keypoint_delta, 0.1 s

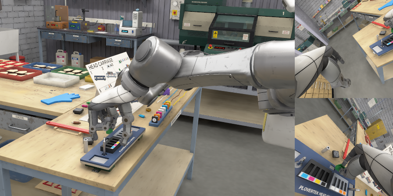R -119 458 1043, 13 96 23, -89 1 46, 1, tips 17 40 134, 17 64 135, 7 49 68, -11 47 60. L -76 322 662, 0 100 0, 97 0 -25, 37, tips 13 -14 134, 16 -88 136, 7 -47 80, -11 -43 71. Base. Camera 551, 2 31 95, 100 -5 0

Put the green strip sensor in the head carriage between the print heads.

R495516493492502500500501496t502521492i504480491m500500500r500499500 L500499501496500501505500499t500500500i500500500m500500500r500500500 B500500500
